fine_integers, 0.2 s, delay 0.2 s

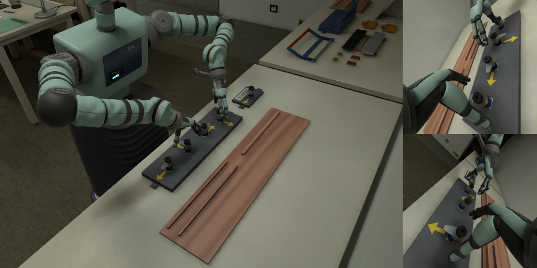R 439 -51 68, 0 2 -100, 29 96 2, 81, tips 13 -11 103, 20 87 105, 5 88 106. L 436 161 69, 1 -2 -100, -78 62 -2, 81, tips 13 10 103, 20 -88 105, 6 -90 106. Base. Camera 991 -681 795, -47 60 -65, 81 58 -5
43895,-5066,6821,-4532,-31051,-333,8060,1316,-1069,10310,1971,8745,10488,503,8835,10567,43625,16101,6893,13643,-28297,263,8060,1307,1016,10335,1983,-8837,10458,550,-8954,10552,0,0,0

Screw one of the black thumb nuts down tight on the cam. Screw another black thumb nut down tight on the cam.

43870,-5108,6929,1658,-31293,-138,5418,1249,677,10443,1955,7166,10529,504,6951,10524,43615,16001,7163,16393,-26802,212,5449,1224,-1002,10450,1982,-7583,10577,546,-7353,10551,-13,15,2
